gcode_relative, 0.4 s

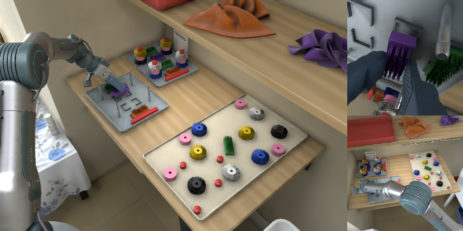R 549 479 55, 53 -12 -84, -3 99 -16, 25. Base. Camera 155 -412 816, 43 57 -70, 79 -61 -1

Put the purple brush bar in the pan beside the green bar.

G91 G1 X0.8 Y-0.5 Z-10.7 A0.0 B0.0 C0.0 S16.1
